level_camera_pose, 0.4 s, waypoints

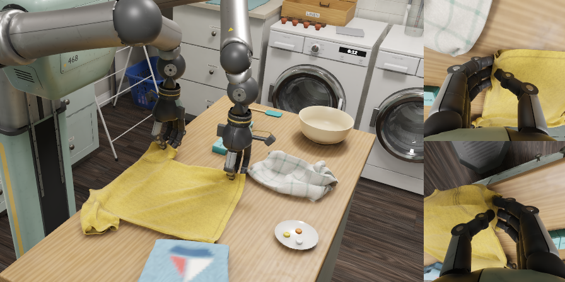R -92 672 1135, -5 100 -6, 67 7 74, 0, tips 0 -7 142, 23 7 145, 0 11 146, -23 7 145. L 96 676 1008, -2 100 -6, -34 -6 -94, 2, tips 0 8 142, 23 -10 145, 0 -12 145, -23 -10 145. Base. Camera 708, 3 50 87, 100 -6 0
R477668534495600494567507574000t500500500i500500500m500500500r500500500 L524669502498600494466494406002t500500500i500500500m500500500r500500500 B500500500

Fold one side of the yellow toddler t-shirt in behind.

R478665534495600494567508574000t500504499i500499500m500496499 L525666502498600494466494406000t500498499i500501500m500503499r500501500
